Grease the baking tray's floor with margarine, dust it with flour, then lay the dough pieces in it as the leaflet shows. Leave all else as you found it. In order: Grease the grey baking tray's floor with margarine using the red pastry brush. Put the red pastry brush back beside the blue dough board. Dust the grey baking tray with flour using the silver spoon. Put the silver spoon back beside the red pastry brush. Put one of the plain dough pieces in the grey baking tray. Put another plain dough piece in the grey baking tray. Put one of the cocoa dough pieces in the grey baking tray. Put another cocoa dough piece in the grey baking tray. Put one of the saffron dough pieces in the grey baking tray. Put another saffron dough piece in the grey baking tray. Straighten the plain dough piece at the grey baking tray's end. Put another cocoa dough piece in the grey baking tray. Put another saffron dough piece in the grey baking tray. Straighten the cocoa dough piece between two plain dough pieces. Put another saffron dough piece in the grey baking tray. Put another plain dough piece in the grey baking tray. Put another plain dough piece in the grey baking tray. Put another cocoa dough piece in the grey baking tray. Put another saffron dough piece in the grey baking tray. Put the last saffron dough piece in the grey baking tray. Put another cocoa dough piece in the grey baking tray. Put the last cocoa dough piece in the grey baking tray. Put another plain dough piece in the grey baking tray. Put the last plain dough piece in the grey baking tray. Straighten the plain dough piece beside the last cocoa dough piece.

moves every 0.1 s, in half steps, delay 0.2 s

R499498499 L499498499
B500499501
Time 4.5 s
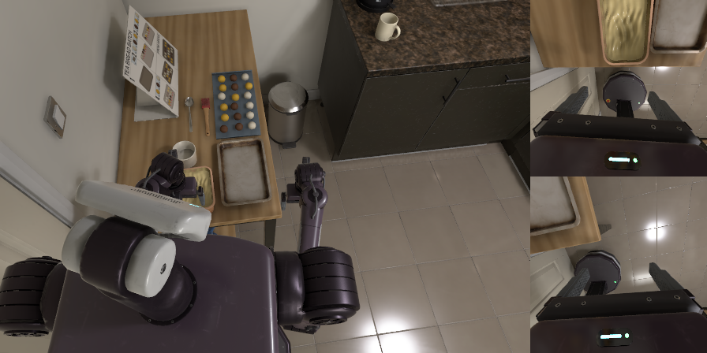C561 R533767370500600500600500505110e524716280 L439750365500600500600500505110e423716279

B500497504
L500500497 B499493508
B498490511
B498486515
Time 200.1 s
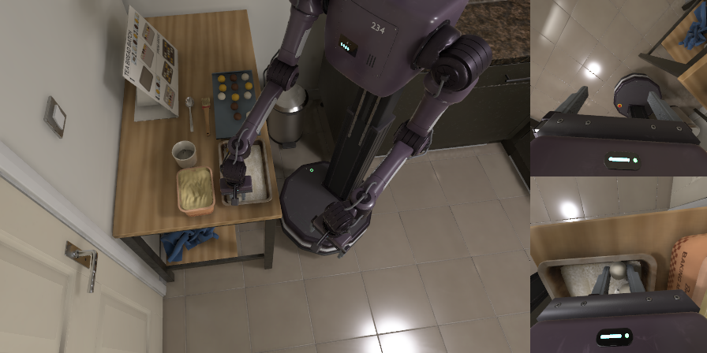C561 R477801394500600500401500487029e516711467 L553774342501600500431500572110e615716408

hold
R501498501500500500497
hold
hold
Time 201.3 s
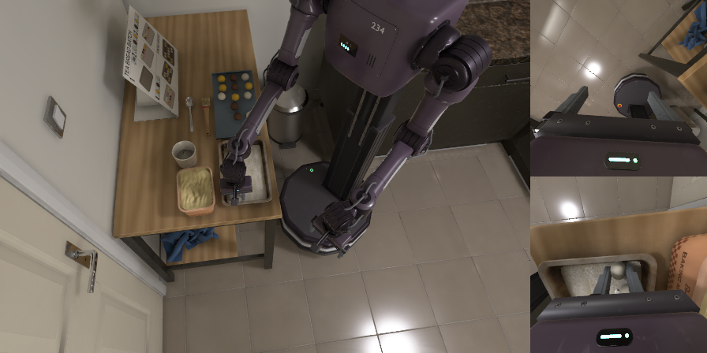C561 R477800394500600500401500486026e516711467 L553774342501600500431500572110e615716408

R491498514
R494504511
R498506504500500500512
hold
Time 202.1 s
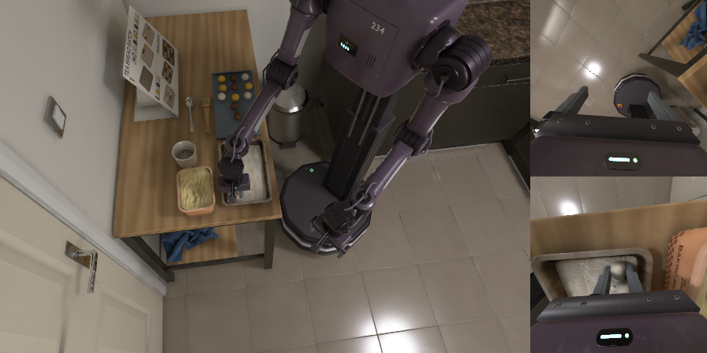C561 R475800396500600500401500486030e516711468 L553774342501600500431500572110e615716408

R500496503
R500480503
R501460501
R501444501
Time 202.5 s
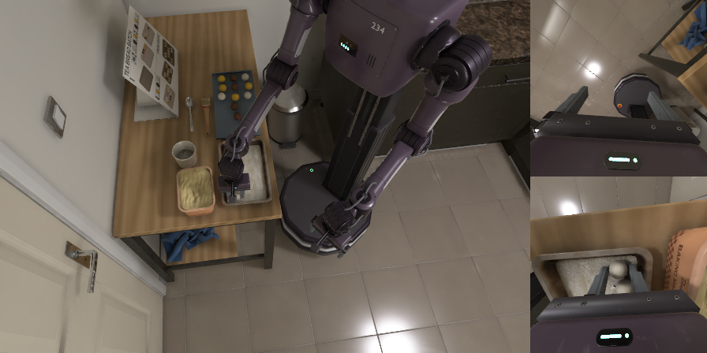C561 R475800396500600500401500486038e516711468 L553774342501600500431500572110e615716408

R503440503
R501462501
R501488501
hold
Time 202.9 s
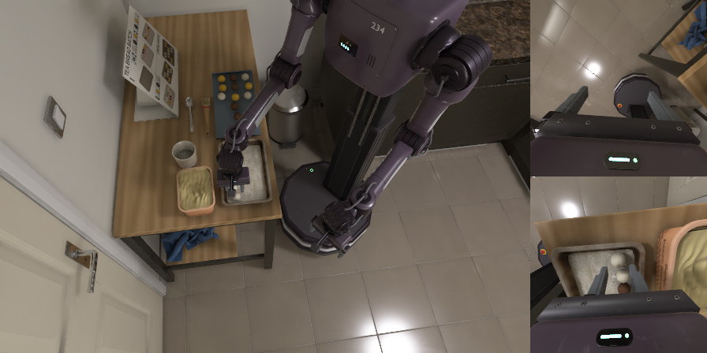C561 R475788396500600500401500486038e519713471 L553774342501600500431500572110e615716408

hold
hold
hold
hold
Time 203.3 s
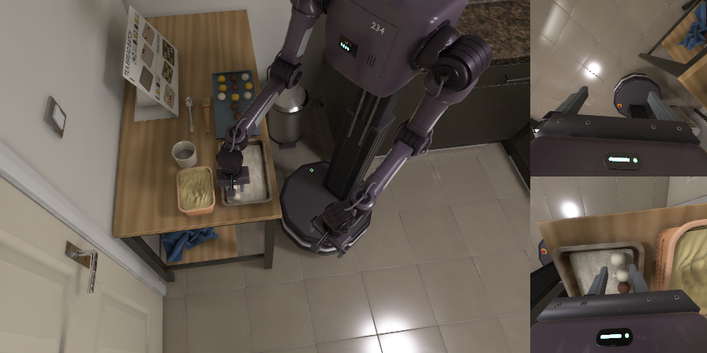C561 R475788396500600500401500486038e519713471 L553774342501600500431500572110e615716408

hold
hold
hold
hold
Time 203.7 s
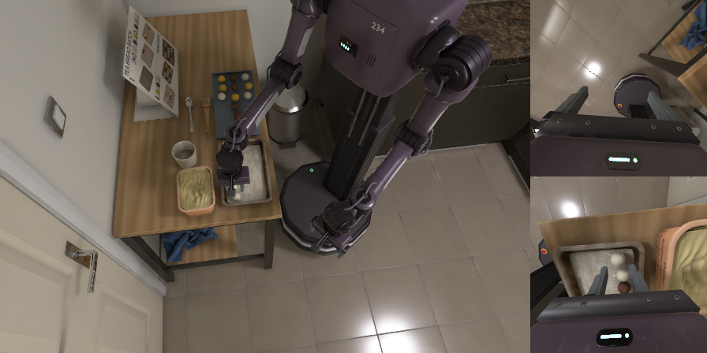C561 R475788396500600500401500487038e520713471 L553774342501600500431500572110e615716408

R495498545498500513506
R491496589499500525500
R493496609498500528500
R493496606497498527500
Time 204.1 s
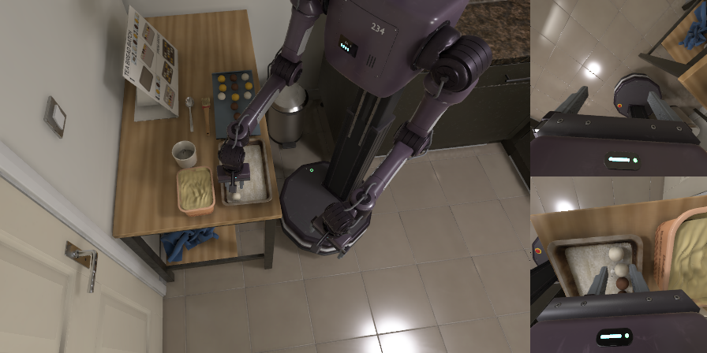C561 R474788402493600500401493487038e520714476 L553774342501600500431500572110e615716408

R493498600496498522500
R493498597496498517500
R493498600495498512500e510470598
R493498600494498508500
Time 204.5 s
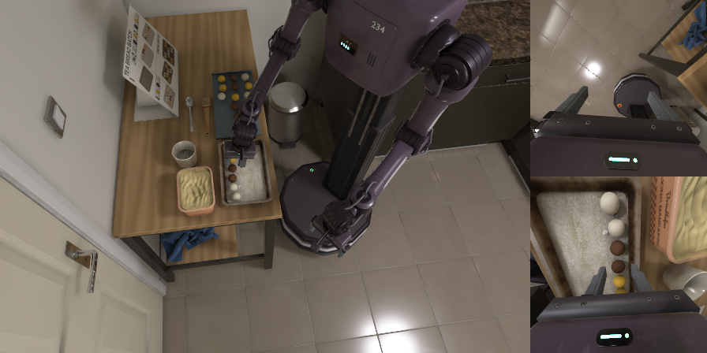C561 R472787425475597497404475486044e520713504 L553774343501600500431500572110e615716408

R495500599491498502500
R496500598490498498500
R496498598492498494500
R496498598493498490500
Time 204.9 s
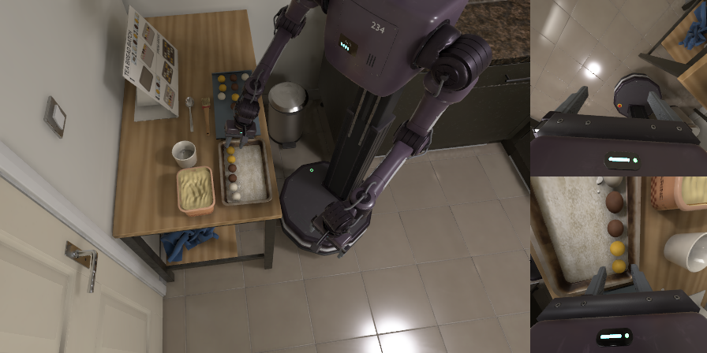C561 R471787447471595491406470486044e524705525 L553774342501600500431500572110e615716407

R497496599495500488500
R496492600498502486500
R496490600502504485500
R497488599507504483500
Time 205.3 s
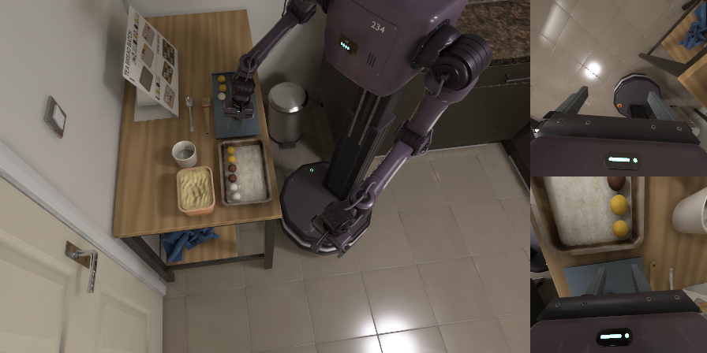C561 R470786469478597486404476487044e534698536 L553774342501600500431500572110e614716407

R499484600511504482500
R499486600514506482500
R498504593514508482500
R499522579512506484500
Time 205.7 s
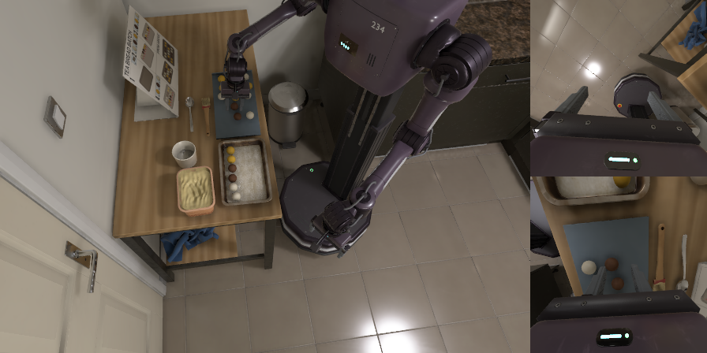C561 R469783492490599492401490489044e535694541 L553774342501600500431500572110e614716407

R499518544508504490500
R501506516
hold
R504498499
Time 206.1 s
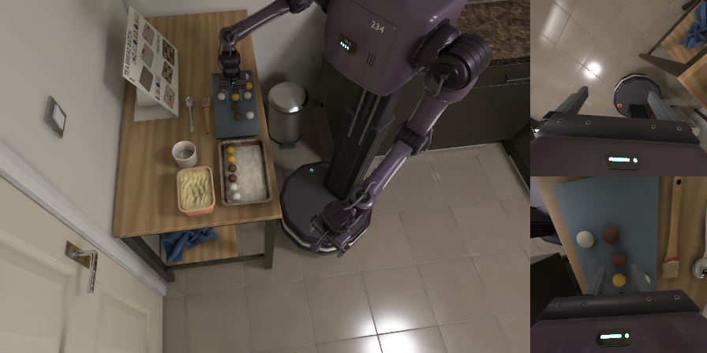C561 R468787505500600499400500493044e530692542 L552774343501600500431500572110e614716407

hold
hold
hold
R501500499
hold
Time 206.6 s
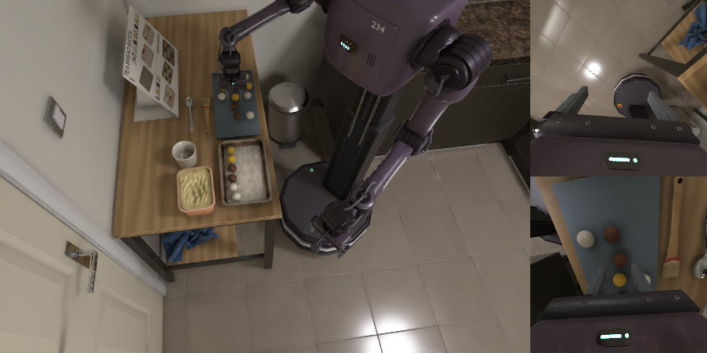C561 R468787505500600499400500493044e530692542 L553774342501600500431500572110e614716407

hold
hold
R501536499
R500572500
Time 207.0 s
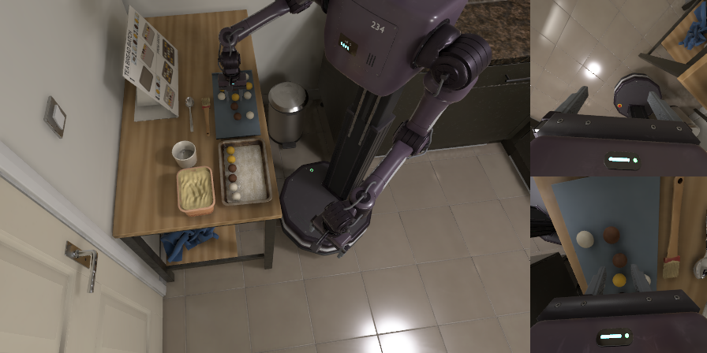C561 R468787505500600500400500493044e530693542 L553774342501600500431500572110e614716407

R501562501
R500532500
R503512500
hold
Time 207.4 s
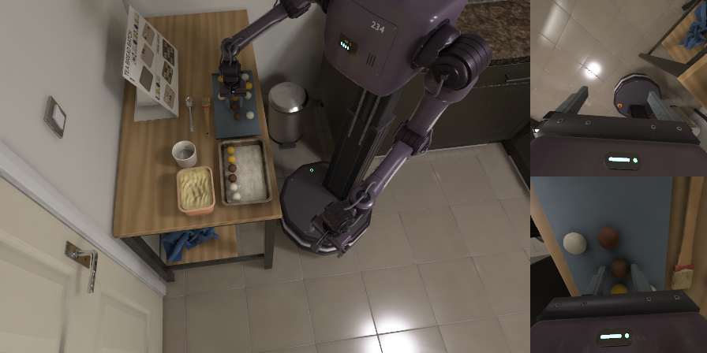C561 R468799505500600500400500493044e528695539 L553774342501600500431500572110e614716407

hold
R503498500500498500481
hold
R500498500
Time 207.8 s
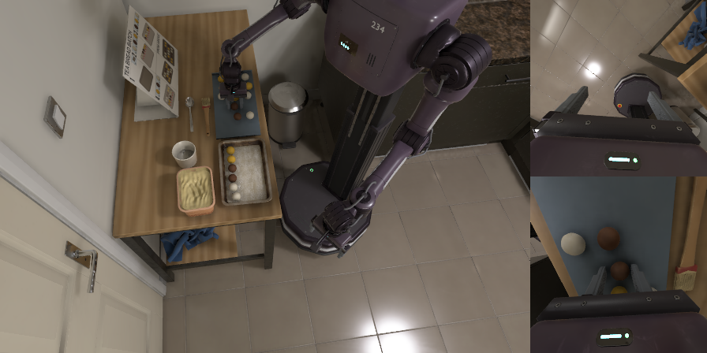C561 R468800505500600499400500493044e528696539 L553774342501600500431500572110e615716407

hold
hold
hold
hold
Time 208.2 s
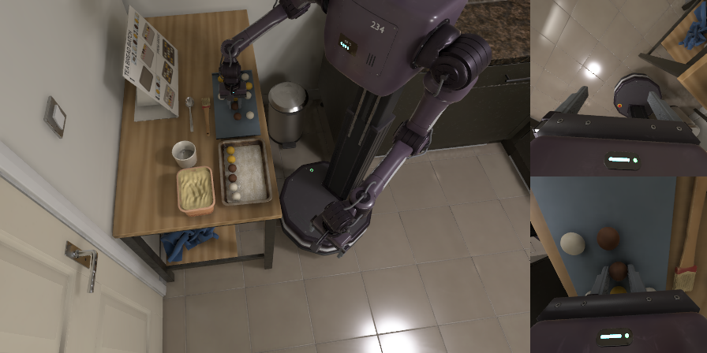C561 R468800505500600499400500492031e528695539 L553774342501600500431500572110e614716407

hold
R503498500501502501497
hold
R503498500500500500500
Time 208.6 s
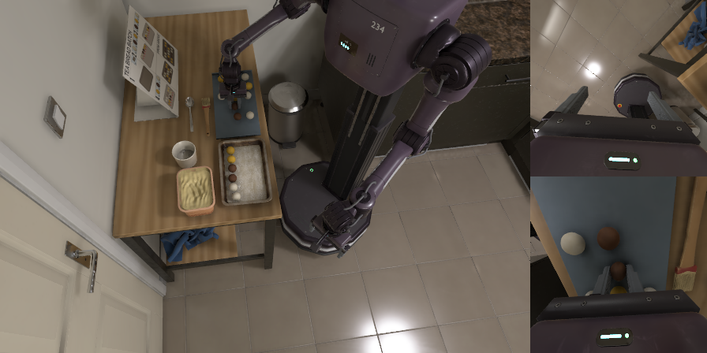C561 R468800505500600500400500492027e528695539 L553774342501600500431500572110e614716407

hold
hold
hold
R503464500
R505432493
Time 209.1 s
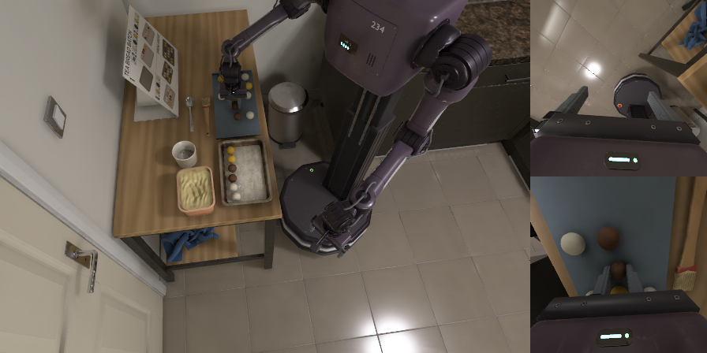C561 R468800505500600500400500493026e528695539 L553774342501600500431500572110e614716407

R509436462498504504500
R515458427495508510500
R519482408495512512500
R518500400495514512500
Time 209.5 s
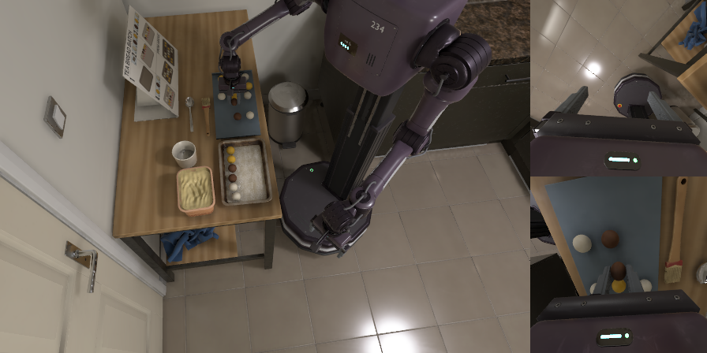C561 R468789502498600499400498494026e530694541 L553774343501600500431500572110e614716407

R518506398495514512500e520528469
R518506398495514512500e514526468
R520506399495518510500
R521506401497522508500
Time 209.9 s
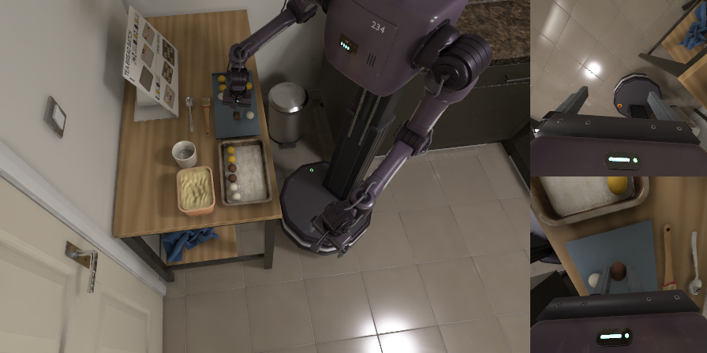C561 R472788480489599497401489504026e535699535 L553774342501600500431500572110e614716407

R521502401500528503500
R521500403500530497500
R521496401500526494500
R521494401499522493500
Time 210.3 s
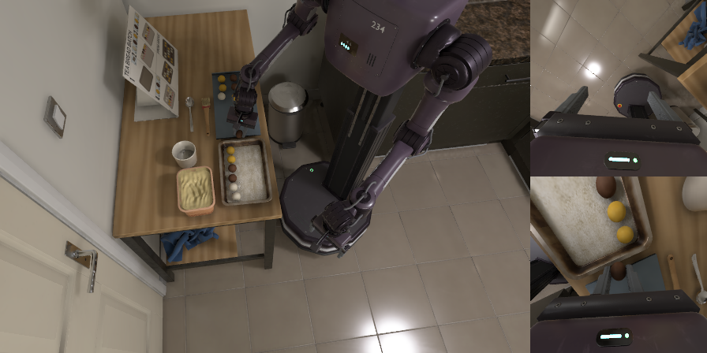C561 R476789458483599498404484521026e535706526 L553774342501600500431500572110e615716407

R519492402499520493500
R519490402499516493500
R518488400498514491500
R518488400499514490500
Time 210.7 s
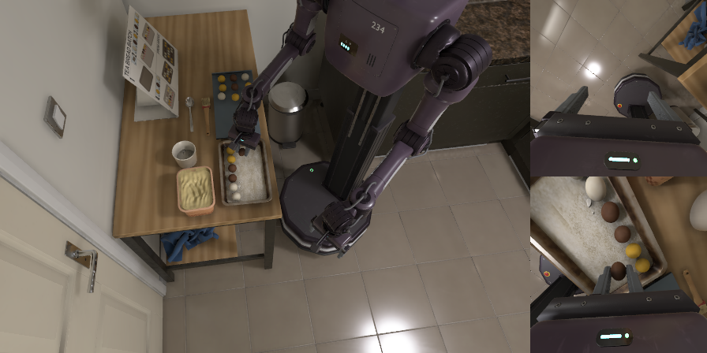C561 R480789436488599500408489539026e533713509 L553774342501600500431500572110e615716407

R518490400500512492500
R517496402499510493500
R515516412498510491500
R512538427499510493500
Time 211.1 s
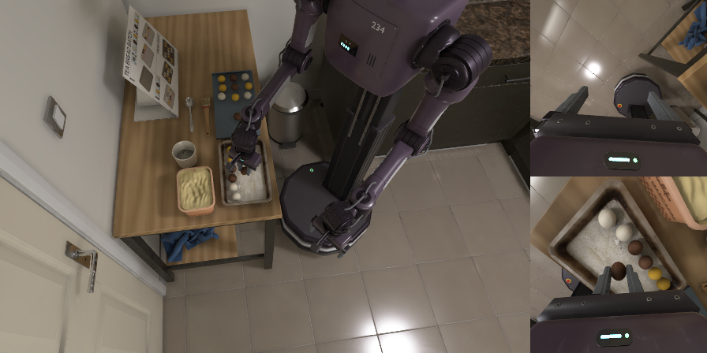C561 R483787413495600501413495548026e529716490 L553774342501600500431500572110e615716407

R508552458
R503554489
R501542504497500500500
R500524506497500500510
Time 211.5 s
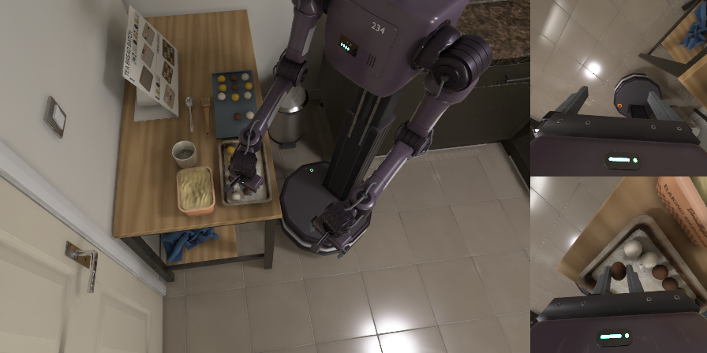C561 R486794397500600501416499554026e524714474 L553774342501600500431500572110e615716407

hold
hold
R501500501
hold
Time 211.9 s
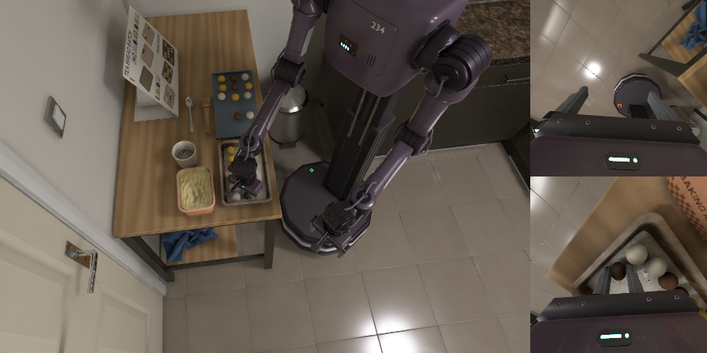C561 R486801397500600500416500554026e523714473 L553774342501600500431500572110e615716408

hold
hold
hold
hold
